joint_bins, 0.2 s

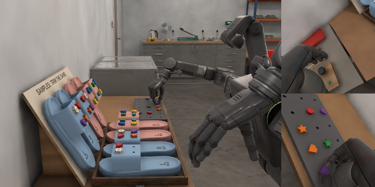R joints 117 100 -89 83 116 -77 -53, 409 -587 17, 0 0 -100, 82 57 0, 6, tips 15 33 125, 15 62 126, 6 44 67, -10 41 58, -21 41 53. L joints 137 96 -69 123 98 -101 27, 358 418 186, 0 0 -100, -100 0 0, 96, tips 15 12 123, 21 -106 124, 4 -106 125, -13 -107 122, -28 -104 102. Torso joints 107. Base. Camera 530 908 432, -2 -97 -24, -100 2 0

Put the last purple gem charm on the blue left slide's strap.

130 127 137 131 125 120 136 0 128 128 128 128 128 128 128 128 127 128 129 127 128 128 128 128 128 128 128 128 128 128 255 128 128 128 128 128 128 128 128 128 128 128 128 128 128 128 128 128 128 128
